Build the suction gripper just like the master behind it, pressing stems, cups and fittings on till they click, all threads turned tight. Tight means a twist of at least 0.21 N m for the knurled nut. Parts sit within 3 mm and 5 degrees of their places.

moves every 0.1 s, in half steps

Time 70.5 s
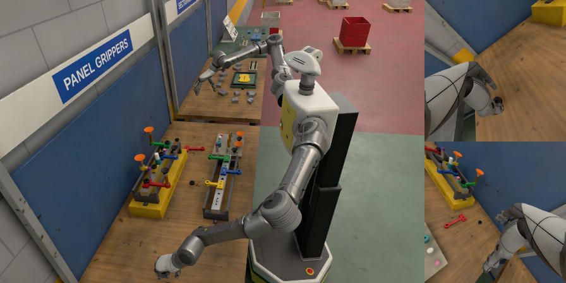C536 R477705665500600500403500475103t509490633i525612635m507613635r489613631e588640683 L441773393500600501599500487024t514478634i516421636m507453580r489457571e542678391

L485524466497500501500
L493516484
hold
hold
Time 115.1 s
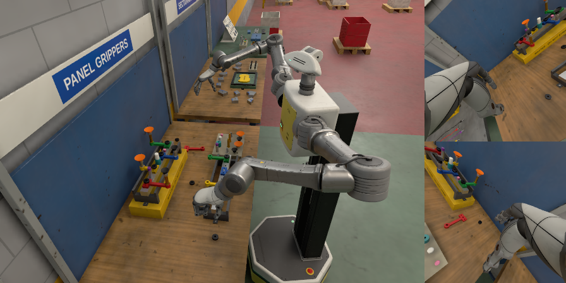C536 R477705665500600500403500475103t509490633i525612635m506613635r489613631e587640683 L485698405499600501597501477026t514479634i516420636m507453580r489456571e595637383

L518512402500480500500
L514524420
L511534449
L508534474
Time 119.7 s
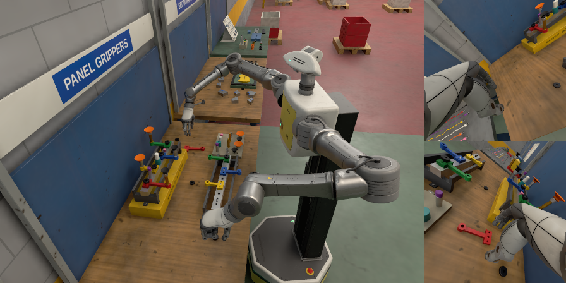C536 R447759629501600500475500403067t512509634i526592636m506593636r489543571e526661668 L490705390500600500599500485026t514479634i516420636m507453580r489456571e602639383

R463576453501464503500e427576439
R467570460502474501500e439572442 Le496500500
R475558467502486501500e453562450
R482544478e467542460
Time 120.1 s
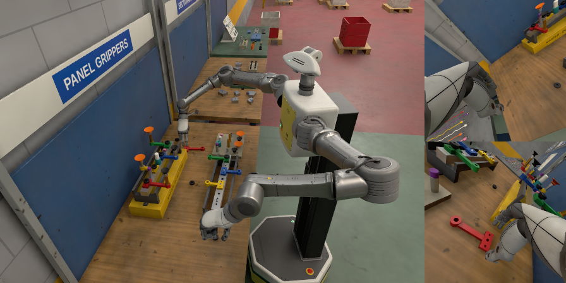C536 R441773621501600500491500400067t512509634i526592636m506593636r489543571e513675656 L490705390500600500599500485026t514479634i516420636m507453580r489456571e602639383

R492536486
R496516495499500502500
hold
hold
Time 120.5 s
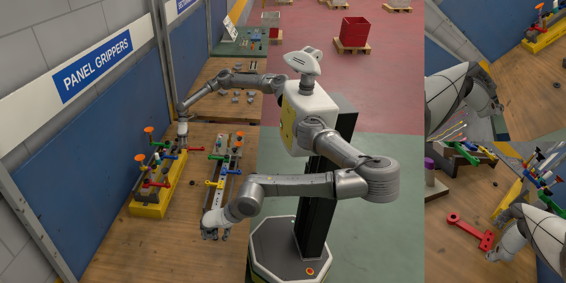C536 R440776620500600500491500400067t512509634i526592636m506593636r489543571e511679653 L490705390500600500599500485026t514479634i516420636m507453580r489456571e602638383

hold
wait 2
R502498504
hold
hold
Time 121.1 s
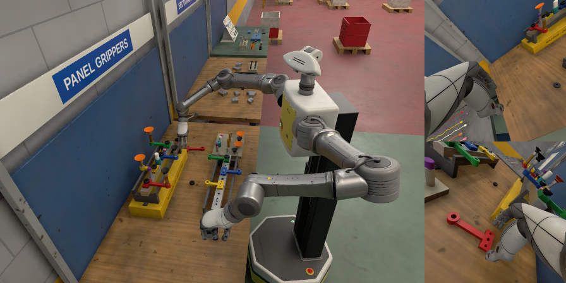C536 R440776620500600500491500400067t512509634i526592636m506593636r489543571e511679653 L490705390500600500599500485026t514479634i516420636m507453580r489456571e602638383

hold
R503516499502500501500
R503534499
R503540499
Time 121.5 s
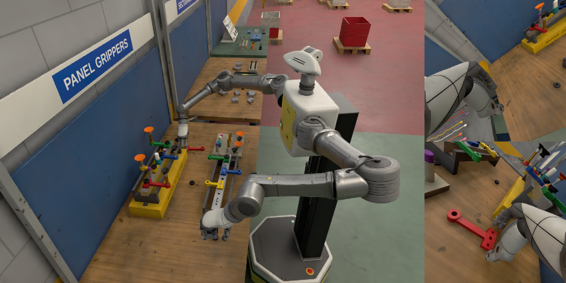C536 R440781620500600500491500400067t512509634i526592636m506593636r489543571e511682652 L490705390500600500599500485026t514479634i516420636m507453580r489456571e602638383

R502532501
R502518501
hold
R503500502
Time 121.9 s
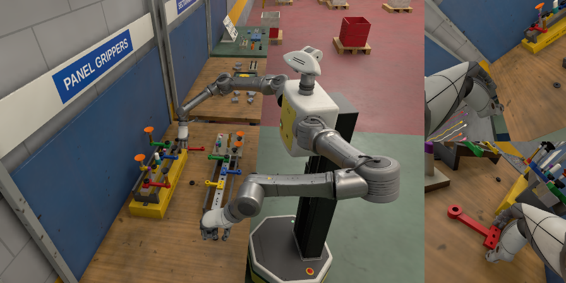C536 R439784620500600500491500400067t512509634i526592636m506593636r489543571e510685651 L490705390500600500599500485026t514479634i516420636m507453580r489456571e602638383

Rt500501500i500499500m500498500
Rt501504500i500496500m501495500
hold
Rt501504500i500496500m500495500
Rt501504500i500495500m500495500
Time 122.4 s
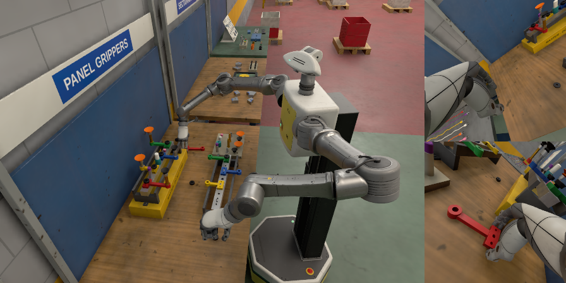C536 R439784620500600500491500400059t512513634i526588636m507589635r489543571e510685651 L490705390500600500599500485026t514479634i516420636m507453580r489456571e602638383

Rt501504500i500495500m500495500
Rt501504500i500495500m500495500
Rt500499500i500495500m500495500
Rt501512498i499494499m500494498r500500499
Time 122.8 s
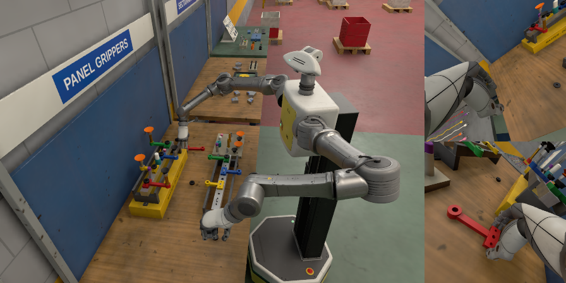C536 R440784620500600500491500400053t513514634i526584636m507584636r489543571e510685651 L490705390500600500599500485026t514479634i516420636m507453580r489456571e602638383

Rt502526495i499488498m500489497r500500497
Rt503538490i498484497m499485495
Rt503536491r500500497
Rt503536490i498481496m499482495r500500497
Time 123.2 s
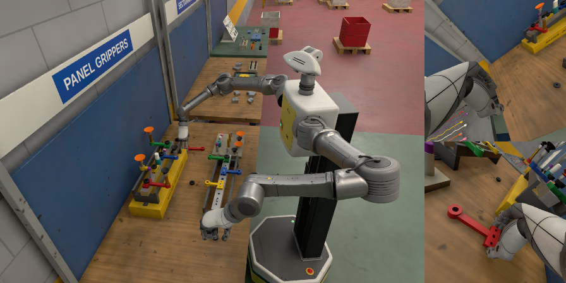C536 R440784620500600500491500400050t513518634i525584635m507584635r489544568e510686651 L490705390500600500599500485026t514479634i516420636m507453580r489456571e602638383

Rt503536490r500500497
Rt503536490r500500497
Rt503536490r500501497
Rt503536490r500501497
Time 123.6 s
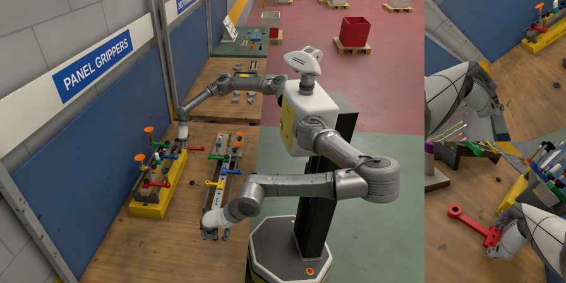C536 R440784620500600500491500400050t513518634i525584635m507584635r489544564e510686651 L490705390500600500599500485026t514479634i516420636m507453580r489456571e602638383

Rt503536490r500501497
Rt503536490e508518502
Rt503536490r500501498e514536508
Rt503536490e518542508
